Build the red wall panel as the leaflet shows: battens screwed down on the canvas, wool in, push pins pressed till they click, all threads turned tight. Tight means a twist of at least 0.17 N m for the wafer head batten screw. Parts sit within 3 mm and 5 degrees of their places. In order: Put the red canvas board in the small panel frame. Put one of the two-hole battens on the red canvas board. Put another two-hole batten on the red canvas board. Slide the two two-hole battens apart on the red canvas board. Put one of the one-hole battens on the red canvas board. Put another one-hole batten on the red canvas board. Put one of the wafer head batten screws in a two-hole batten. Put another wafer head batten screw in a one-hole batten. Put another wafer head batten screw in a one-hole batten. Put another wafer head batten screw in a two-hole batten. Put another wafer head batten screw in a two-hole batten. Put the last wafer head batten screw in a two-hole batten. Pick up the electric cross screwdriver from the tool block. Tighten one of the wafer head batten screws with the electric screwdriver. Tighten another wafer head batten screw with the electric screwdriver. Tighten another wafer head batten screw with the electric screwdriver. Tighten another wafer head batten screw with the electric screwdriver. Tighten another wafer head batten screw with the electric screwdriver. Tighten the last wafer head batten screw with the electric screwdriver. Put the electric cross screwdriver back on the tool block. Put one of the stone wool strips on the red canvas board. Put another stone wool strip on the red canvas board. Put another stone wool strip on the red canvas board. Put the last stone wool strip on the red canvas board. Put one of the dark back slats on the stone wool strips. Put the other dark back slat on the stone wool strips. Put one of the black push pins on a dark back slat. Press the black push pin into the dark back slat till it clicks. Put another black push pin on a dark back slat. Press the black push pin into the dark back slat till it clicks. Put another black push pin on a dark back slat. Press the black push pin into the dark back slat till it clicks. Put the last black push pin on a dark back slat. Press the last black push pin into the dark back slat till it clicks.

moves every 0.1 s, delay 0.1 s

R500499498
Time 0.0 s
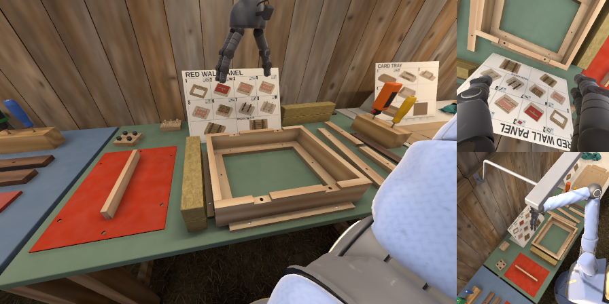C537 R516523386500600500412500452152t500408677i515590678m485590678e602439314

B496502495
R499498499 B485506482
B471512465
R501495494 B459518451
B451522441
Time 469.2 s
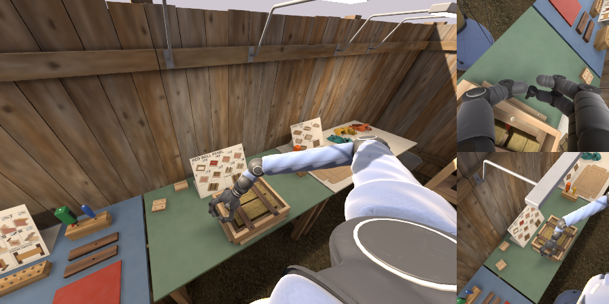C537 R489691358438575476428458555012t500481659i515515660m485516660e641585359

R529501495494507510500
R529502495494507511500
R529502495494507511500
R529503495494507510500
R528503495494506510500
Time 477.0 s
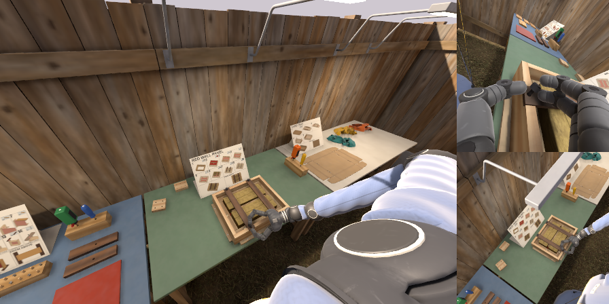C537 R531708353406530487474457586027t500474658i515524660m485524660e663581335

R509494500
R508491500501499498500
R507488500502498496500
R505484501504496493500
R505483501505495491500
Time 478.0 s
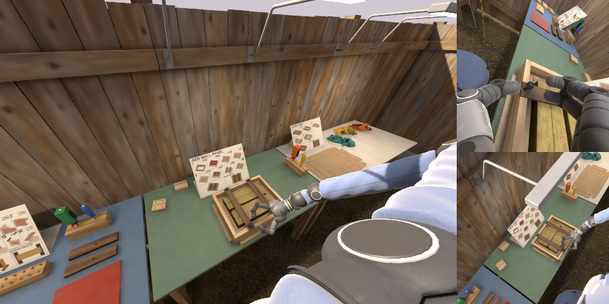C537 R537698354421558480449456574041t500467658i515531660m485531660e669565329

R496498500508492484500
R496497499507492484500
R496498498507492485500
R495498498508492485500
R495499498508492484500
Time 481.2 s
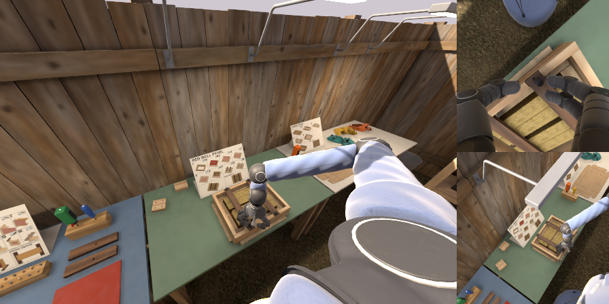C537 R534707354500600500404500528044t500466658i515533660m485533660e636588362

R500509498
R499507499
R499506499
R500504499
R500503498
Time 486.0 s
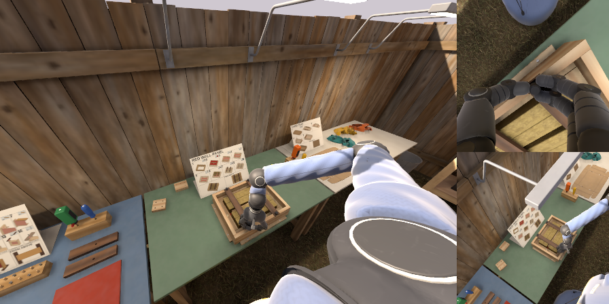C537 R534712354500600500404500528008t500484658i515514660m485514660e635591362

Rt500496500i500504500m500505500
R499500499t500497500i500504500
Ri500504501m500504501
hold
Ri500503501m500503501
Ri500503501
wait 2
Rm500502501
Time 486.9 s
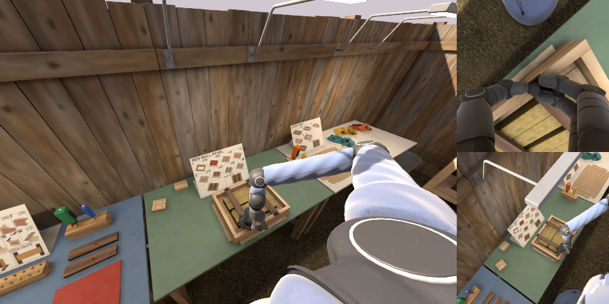C537 R534712354500600500404500528017t500480658i515519659m485519659e635591362

R500498498
R500492498i500502502
R498485499i500501501m500501501
R492481501i500499500
R487483502m500499500e491495508
R486491503e488498509
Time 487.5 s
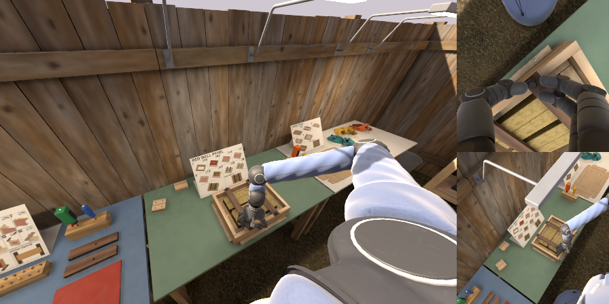C537 R530705355499600500404499528018t500480658i515520660m485520660e633589364

R487499502t500499501
R493505501
R498506500
R500507498
R500507497
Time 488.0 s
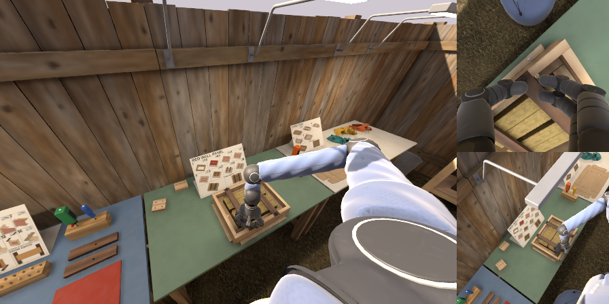C537 R528708355500600500404500528017t500480657i515520660m485519660e630591366

R499508498
R499508499
R499507499t500497504
hold
R499503498t500497505
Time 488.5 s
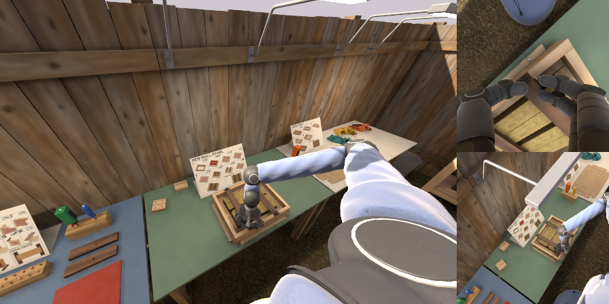C537 R528710356500600500404500528017t500480656i515520660m485519660e629592366

hold
R499502498t500492505i500505500m500505500
R499495498t500481505i500513500m500513500
R500485499t500478505m500513500
R503470506t500481503
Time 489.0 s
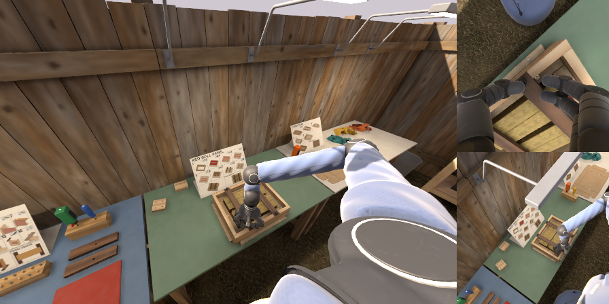C537 R528707356500600500404500528042t500465661i515530660m485529660e630591366

R506458515t500497499
R510452528t500505497
R513449539t500507497e518468493
R515448544e516468493
R514451542e514474493
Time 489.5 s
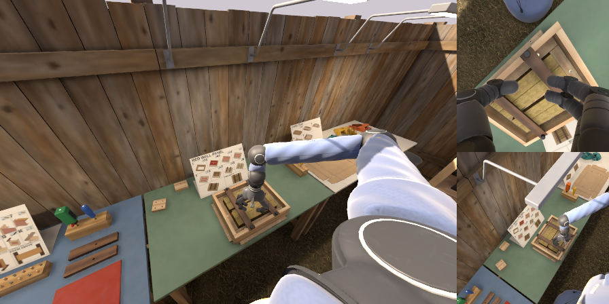C537 R534683372499600500404499528046t500464659i515533660m485533660e638576363

R512459535t500501500e510476495
R510467527e506474498
R507473522e505475499
R505478517e503482499
R504484511e502488499
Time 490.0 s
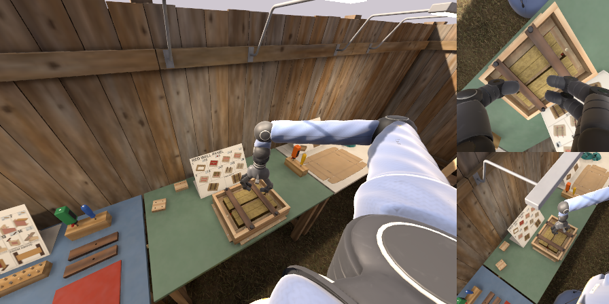C537 R539667387499600500404499528045t500465659i515533660m485533660e641564362

R503490506e503492498
Re501498499
R500497500
hold
hold
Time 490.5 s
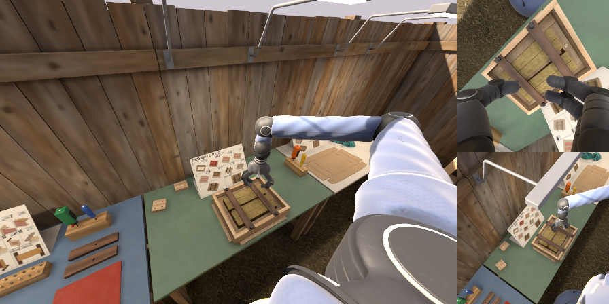C537 R540665389500600500404500528045t500465659i515533660m485533660e641562362

hold
hold
hold
hold
hold
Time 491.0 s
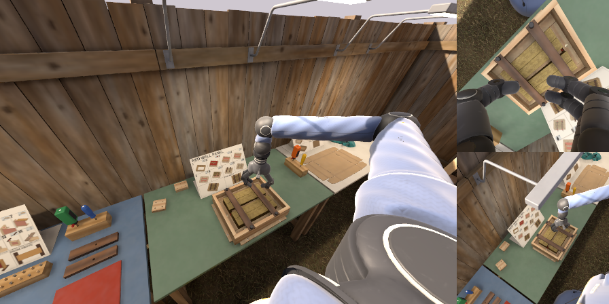C537 R540665389500600500404500528045t500465659i515533660m485533660e641563362

done
